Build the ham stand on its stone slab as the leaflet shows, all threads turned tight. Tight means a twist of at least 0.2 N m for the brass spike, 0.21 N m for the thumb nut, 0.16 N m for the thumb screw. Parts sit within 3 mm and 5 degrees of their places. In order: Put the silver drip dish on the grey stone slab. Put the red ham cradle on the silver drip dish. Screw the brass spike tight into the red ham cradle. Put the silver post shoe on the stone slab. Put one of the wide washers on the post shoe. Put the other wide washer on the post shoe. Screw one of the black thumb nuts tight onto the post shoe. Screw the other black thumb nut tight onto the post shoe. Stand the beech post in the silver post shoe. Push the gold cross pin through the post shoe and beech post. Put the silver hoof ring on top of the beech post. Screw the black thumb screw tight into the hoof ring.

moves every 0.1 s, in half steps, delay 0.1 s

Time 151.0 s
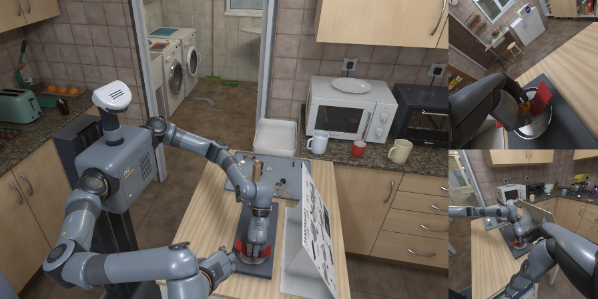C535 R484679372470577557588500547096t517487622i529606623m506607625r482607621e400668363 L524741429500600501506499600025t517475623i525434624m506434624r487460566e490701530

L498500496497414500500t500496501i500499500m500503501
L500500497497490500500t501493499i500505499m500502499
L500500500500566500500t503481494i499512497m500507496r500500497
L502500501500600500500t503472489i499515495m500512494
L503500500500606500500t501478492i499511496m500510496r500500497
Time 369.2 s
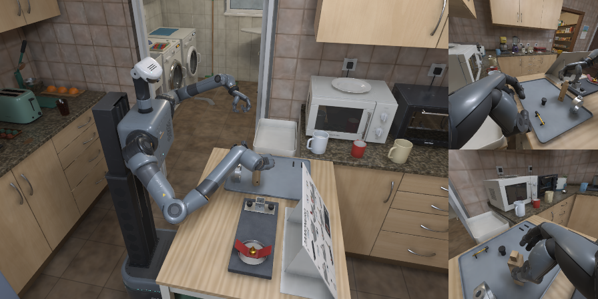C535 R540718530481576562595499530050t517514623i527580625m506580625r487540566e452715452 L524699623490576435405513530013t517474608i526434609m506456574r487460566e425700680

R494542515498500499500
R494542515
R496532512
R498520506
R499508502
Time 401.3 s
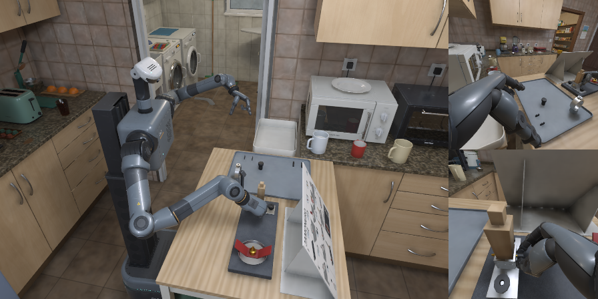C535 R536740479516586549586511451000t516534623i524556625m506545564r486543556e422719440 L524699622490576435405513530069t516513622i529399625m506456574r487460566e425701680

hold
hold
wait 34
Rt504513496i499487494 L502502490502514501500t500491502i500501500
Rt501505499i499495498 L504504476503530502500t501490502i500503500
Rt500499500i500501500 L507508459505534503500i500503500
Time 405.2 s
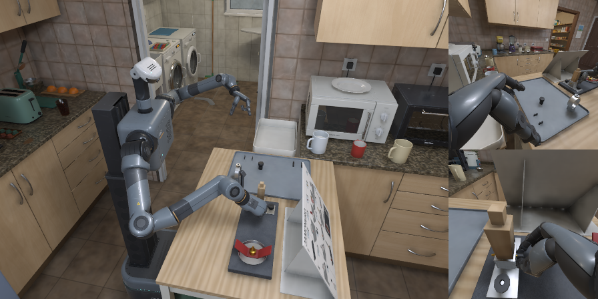C535 R536740479516586549586511451000t516534623i524556625m506545564r486543556e422719440 L524699621485576437408512536063t517508623i528401626m506456574r487460566e427700680

Rt500499500i500501500 L505512440505534503500t500497500i500500499
Rt500498500i500502500 L504514425505536503500i500498498
R499494502t501498500i500502500 L504516417506536502500
R498460489t501494500i501507500m500500502r500499502 L506518414504534501500
R494422474t502491500i501511500m500499505r500499505 L506518411503532502500t500499500i500497499
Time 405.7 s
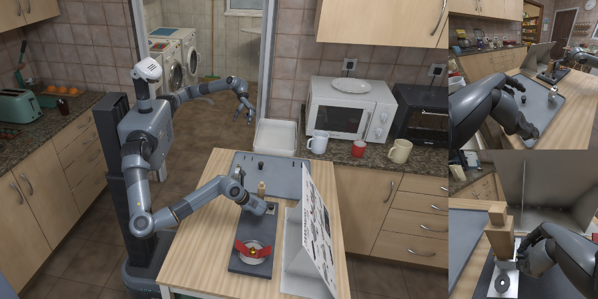C535 R536739479516586549586512451005t515531623i525559625m506545564r486542556e422719440 L525703603464578450425507565056t517503624i528404625m506456574r487460566e444694678

R486406461499502494500t501493500i501508500m500498507r500499505 L503518407503534502500t499500500i500501500
R479408456499506487500t500499500i500503500m500499507r500499506 L502516406503534502500t500501500
R473414447500508483500m500500506r500499505 L501516403504534501500t500501500
R472416442498508482500r500499504 L503518405506534502500
R472418442497508481500 L505518406506534502500
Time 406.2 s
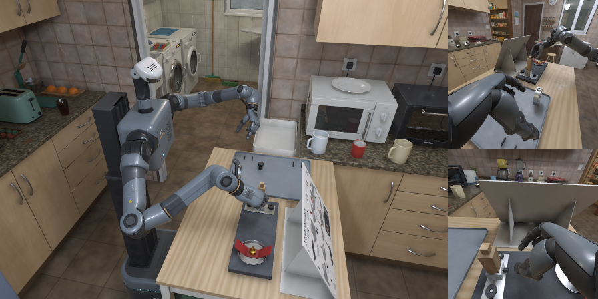C535 R531714467527584547585502447014t516525623i525567625m506543573r487540565e418712435 L525708578448579467450502586056t517503624i528405625m506456574r487460566e467699666

R473418445497508481500r500500501 L503518407503534502500t500499500
R474420446498508482500 L502518409503532502500
R473420445499508480500 L501518411504534501500
R472420442498508479500 L502518413504534501500
R472422442497510481500 L501520418505534503500
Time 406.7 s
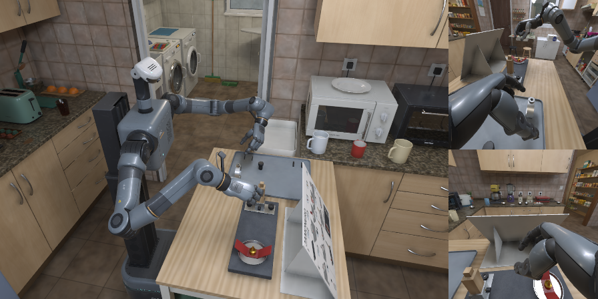C535 R524692452546578542579486441014t516525623i525567625m506544574r487540566e408711434 L525713554438578490480497598055t517502624i528405625m506456574r487460566e487701643

R474434443497510481500 L501522428506534502500
R475448448498508482500 L501522442504532501500
R483472469499504487500e485506504 L500520466502526501500
R492490490e490500500 L498520486502520501500
L496520499
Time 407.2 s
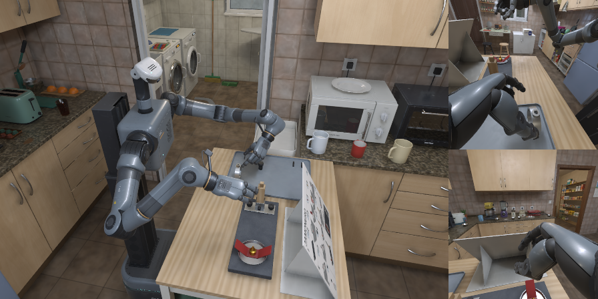C535 R519678439560571538572473436014t516525623i525567625m506544574r487540566e404713435 L525719540436576511509493599055t517502624i528405625m506456574r487460566e496698619

R502500504 L493522503
L493520503500500500500
R500500500 L494514501
L497506500
L499502502
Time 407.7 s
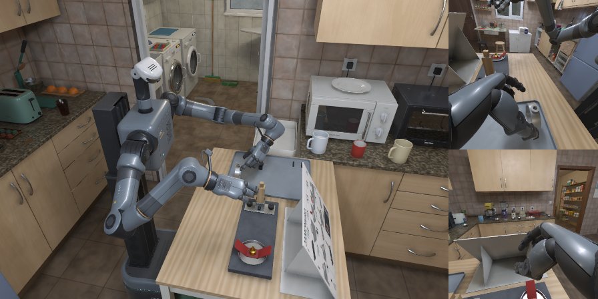C535 R519678440559571538572473437014t516525623i525567625m506544574r487540566e404713435 L524724540437576513512493599055t517502624i528405625m506456574r487460566e496700617

hold
L500500500
hold
hold
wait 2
L493516503
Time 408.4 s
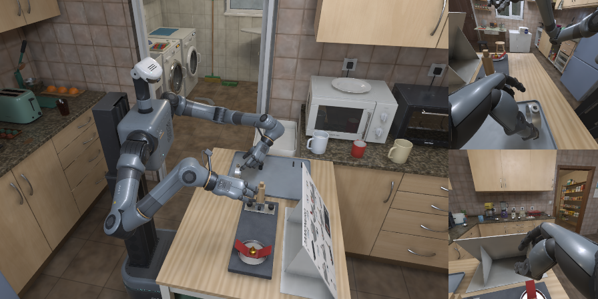C535 R519678440559571538572473437014t516525623i525567625m506544574r487540566e404713435 L524724540437576513512493599055t517502624i528405625m506456574r487460566e496701618

L488532504e494512513
L485538504
L485538504501500498500
L485538504
L486538502
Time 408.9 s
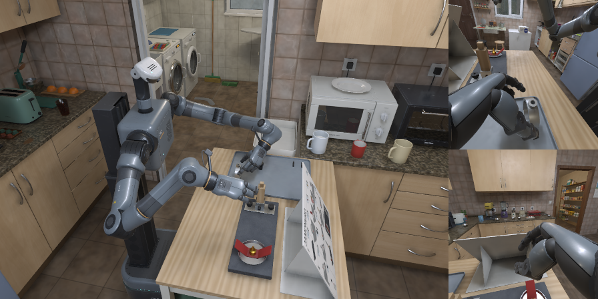C535 R519678440559571538572473437014t516525623i525567625m506544574r487540566e404713435 L521732541437577513512492599055t517502624i528405625m506456574r487460566e494704620

L489530502
L492520501
hold
hold
Lt500497500i500503500
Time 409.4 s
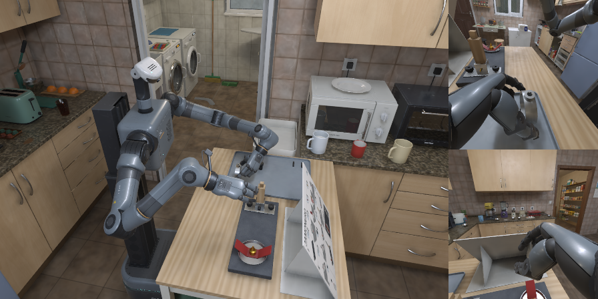C535 R519678440559571538572473437014t516525623i525567625m506544574r487540566e404713435 L518738541437577514512492599055t517502624i528405625m506456574r487460566e492707622

Lt500495500i500505500
L500500500i500505500
Lt500495500i500505500
Lt500495500i500505500
Li500505500
Lt500501500i500505500
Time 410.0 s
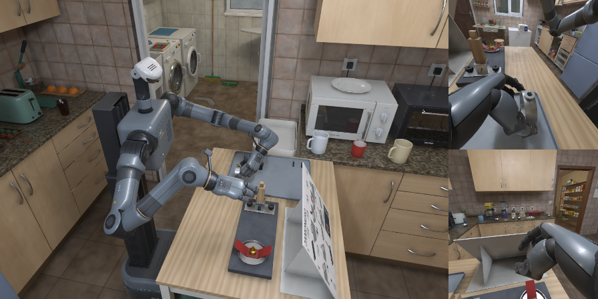C535 R519678440559571538572473437014t516525623i525567625m506544574r487540566e404713435 L518738541437577514512492599044t517495624i527413625m506456574r487460566e492707622

Lt500494500i499506500
Lt501486500i499512500m500500497r500500497
Lt501479499i499517499
Lm500500497r500500497
Li499519498m500500497r500500497
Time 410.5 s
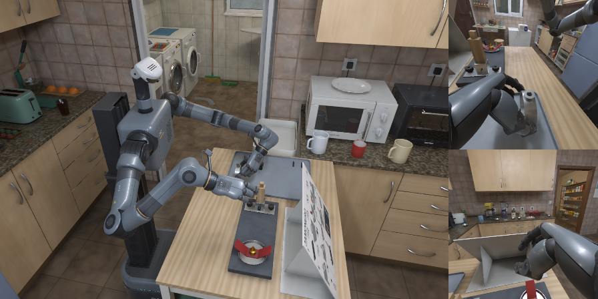C535 R519678440559571538572473437014t516525623i525567625m506544574r487540566e404713435 L518738541437577514512492599042t516493624i527415625m506456572r487460564e492707622

Lm500500497r500500497
Lt503481499m500500497r500500497
hold
Lm500500497r500499497
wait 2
Lm500500497r500499499
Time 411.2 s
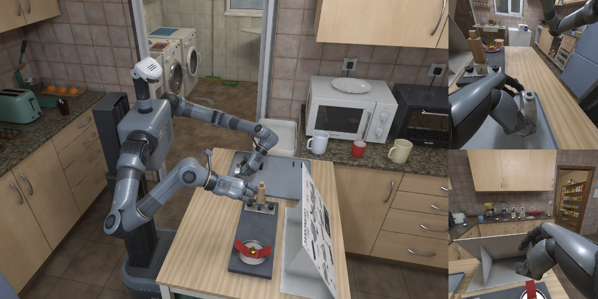C535 R519678440559571538572473437014t516525623i525567625m506544574r487540566e404713435 L518738541437577514512492599042t516493624i527415625m506456566r487459558e492707622

L502502501
hold
L500500500
hold
L500496500
L500488500
L500478500
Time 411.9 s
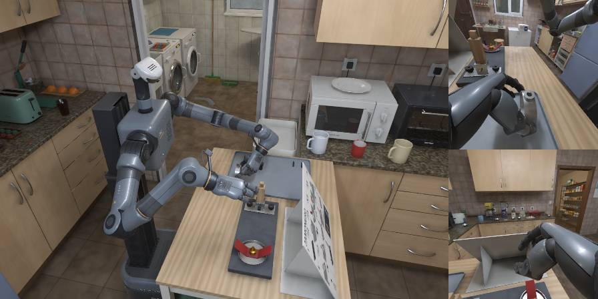C535 R519678440559571538572473437014t516525623i525567625m506544574r487540566e404713435 L519738541437577514512492599042t516493624i527415625m506456563r487458557e492707622

L500470500
L505464493500494500500
L510464478500480500500
L514470469500470500500
L517482465500466500500
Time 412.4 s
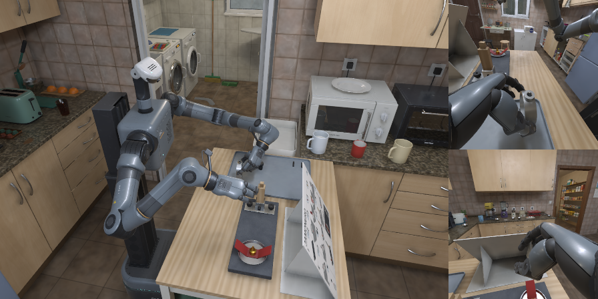C535 R519678440559571538572473437014t516525623i525567625m506544574r487540566e404713435 L520730538436577508502492600041t515493624i527415625m506456563r487458557e493705622

L516484463499464502500
L516476463500462500500e498496513
L516464463500462500500t505481499m500499500r500499499e500490514
L516454463498464499500e503486509
L516446463498464499500
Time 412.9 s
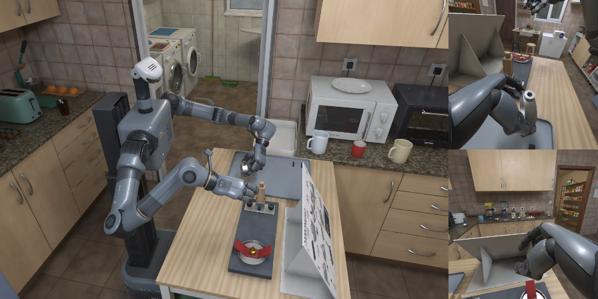C535 R519678440559571538572473437014t516525623i525567625m506544574r487540566e404713435 L525723527437577486469492595042t516493624i527415625m506455563r486457557e493704625

L516440463500462500500
L515436461500462500500
L515434461500464500500
L513434463500464500500
L513436463498462499500
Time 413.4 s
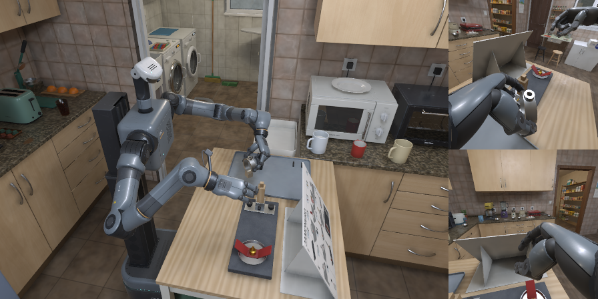C535 R519678440559571538572473437014t516525623i525567625m506544574r487540566e404713435 L530707516446577466439492578042t517493624i527415625m506455563r486457556e495699625

L513438463498462499500
L515438461500464500500
L513444460500464500500
L513454460500462500500
L513466460500462500500
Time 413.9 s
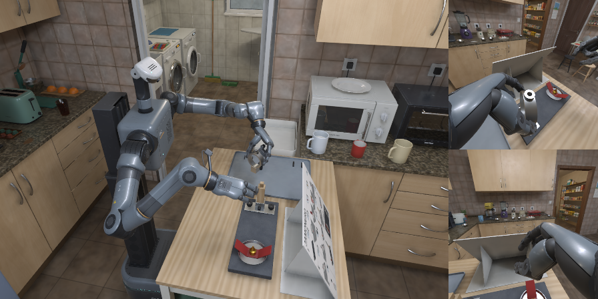C535 R519678440559571537572473437014t516525623i525567625m506544574r487540566e404713435 L534691505461577450416492553042t517493624i527415625m506455563r486457556e498690620

L512478462500464500500
L512490462500464500500
L513500460500462500500
L511504464498466499500
L507504473498476499500e502490472
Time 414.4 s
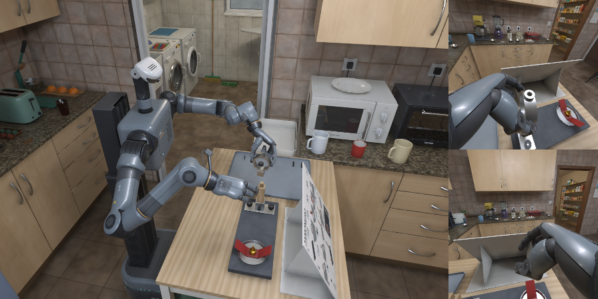C535 R519678440559571537572473437014t516525623i525567625m506544574r487540566e404713435 L538688493480577440403492521042t517493624i527415625m506455563r486457556e500686610

L503510485498486499500
L501516496500494500500
L499522502500498500500
L500518503
L500512500
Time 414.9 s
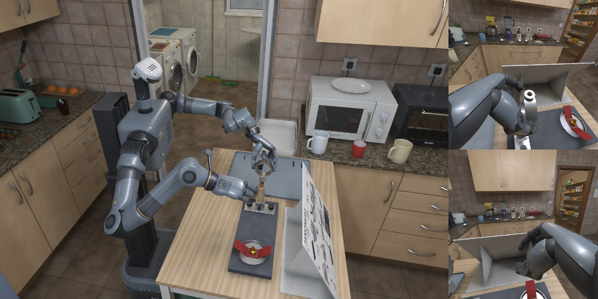C535 R519678440559571537572473437014t516525623i525567625m506544574r487540566e404713435 L539692490487577438401492512042t517493624i527415625m506455563r486457556e500686606

L500506500
hold
L499500502
hold
hold
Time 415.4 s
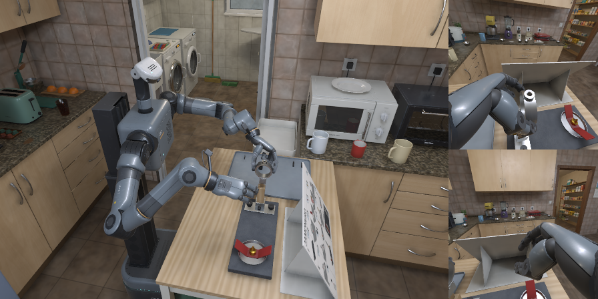C535 R519678440559571538572473437014t516525623i525567625m506544574r487540566e404713435 L540694490487577438401493512042t517493624i527415625m506455563r486457556e500688607

hold
L497498500t502481499
L494498501500498500500
L494500501
L497504500
L499506502
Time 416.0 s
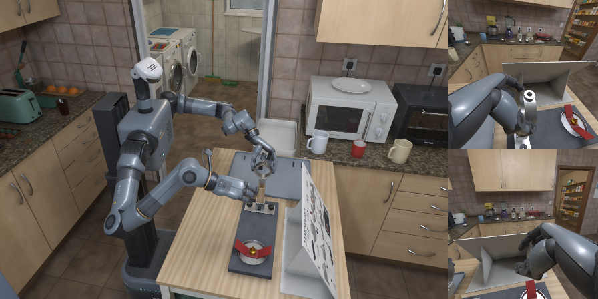C535 R519678440559571538572473437014t516525623i525567625m506544574r487540566e404713435 L539694490487577438401493511042t516493624i527415625m506455563r486457556e500688607

L499508502
L499508502
L500508500
L500508500
L499508502
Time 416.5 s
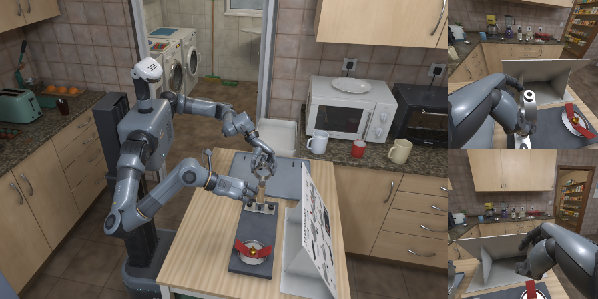C535 R519678440559571538572473437014t516525623i525567625m506544574r487540566e404713435 L539697490487577438401492511042t516493624i527415625m506455563r486457556e499689607

L499508502
L499508502
L499508502
L500508500
L500508500
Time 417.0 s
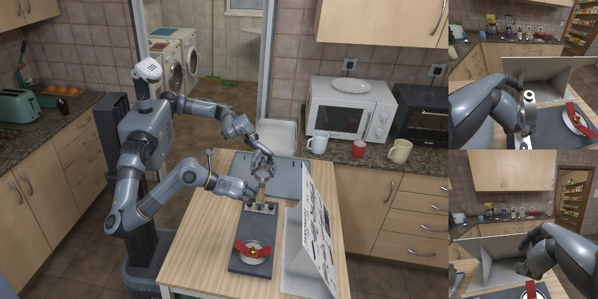C535 R519678440559571538572473437014t516525623i525567625m506544574r487540566e404713435 L539700490487577438401492511042t516493624i527415625m506455563r486457556e499691607

L499508502
L499506502
L500498500
hold
hold
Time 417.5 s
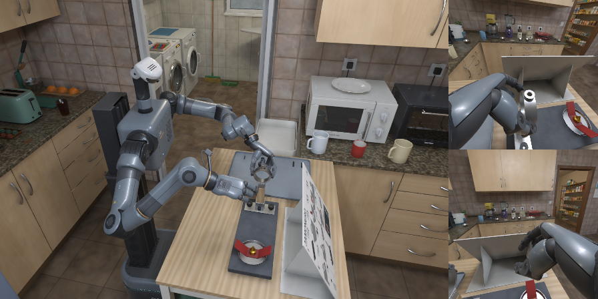C535 R519678440559571537572473437014t516525623i525567625m506544574r487540566e404713435 L539700490487577438401492511042t516493624i527415625m506455563r486457556e499692607

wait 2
Lt504481499
Lt503484500i498516499
Lt501493500i499507500
Lt499500500i500499500
Lt499501500i500499500
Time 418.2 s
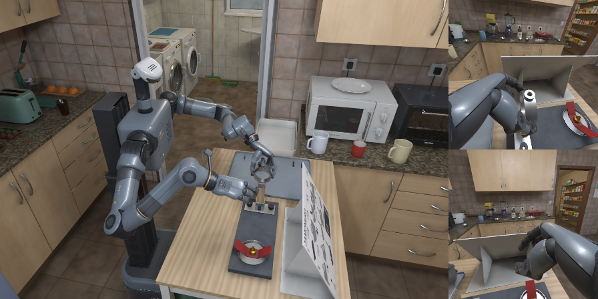C535 R519678440559571538572473437014t516525623i525567625m506544574r487540566e404713435 L539700490487577438401492511043t517494624i527415625m506455563r486457556e499691607

Lt500502500i500499500
Lt500502500i500498500
Lt500504500i500495500m500500501r500500501
Lt501507500i501493500m500501505r500501504
Lt501505500m500500506r500501505
Lm500500506r500501505
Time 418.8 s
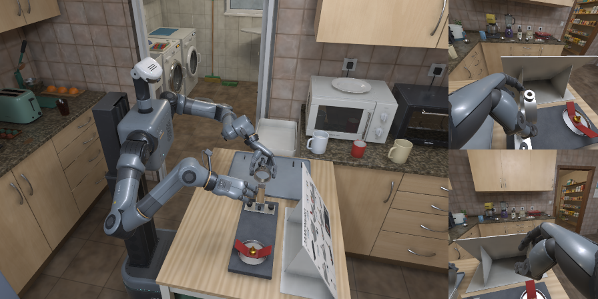C535 R519678440559571538572473437014t516525623i525567625m506544574r487540566e404713435 L539700490487577438401493511052t516500624i528408625m506455565r486457558e499691607

Lm500500506r500501505
Lm500501505r500501504
Lr500501504
L501478508m500500502
L503452517m500500501
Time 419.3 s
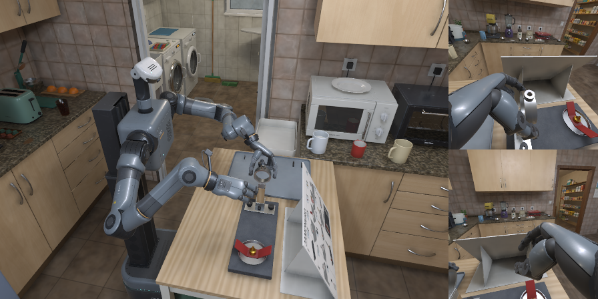C535 R519678440559571538572473437014t516525623i525567625m506544574r487540566e404713435 L539700490487577438401493511055t517502624i528405625m506456574r487459565e499691607

L504436522
L503434519502500501500
L502432514
L501434508
L500454503
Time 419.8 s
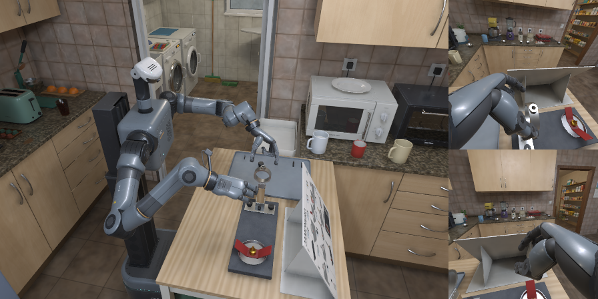C535 R519678440559571538572473437014t516525623i525567625m506544574r487540566e404713435 L540685495487577438401492511055t517502624i528405625m506456575r487459567e500684608

L500482500
hold
hold
Lt500501500
Lt500502500i500497500m500500508
Lt500506499i501493499m500493527
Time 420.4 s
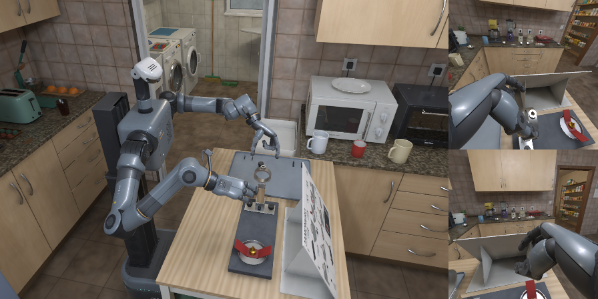C535 R519678440559571538572473437014t516525623i525567625m506544574r487540566e404713435 L540679495487578438401492511055t517503624i528405625m506456575r487459567e500681607

Lt500508499i501491499m500467545
Lt500508498i501492498m500443538
Lt500505499m500453521
Lm500471503
Lm500486499
